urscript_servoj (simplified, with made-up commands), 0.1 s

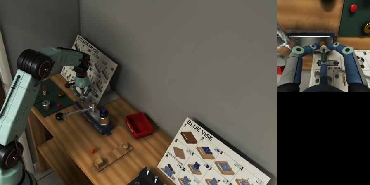R joints -21 23 89 -4 59 -36, 483 180 99, 0 -1 -100, 52 85 -1, 28, tips 0 -22 147, 19 11 147, -20 12 147. Torso joints 254. Base. Camera -189 -810 1125, 59 50 -63, 71 -70 11
servoj([-0.3587, 0.4099, 1.5549, -0.0678, 1.0372, -0.6321])
rq_move(204)
set_thumb([0.000, -0.022, 0.147])
set_index([0.019, 0.011, 0.147])
set_middle([-0.020, 0.012, 0.147])
set_torso([0.254])
set_base([0.000, 0.000, 0.0000])

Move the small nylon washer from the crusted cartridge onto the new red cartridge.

rq_move(221)
set_thumb([0.000, -0.017, 0.147])
set_index([0.014, 0.008, 0.147])
set_middle([-0.016, 0.009, 0.147])
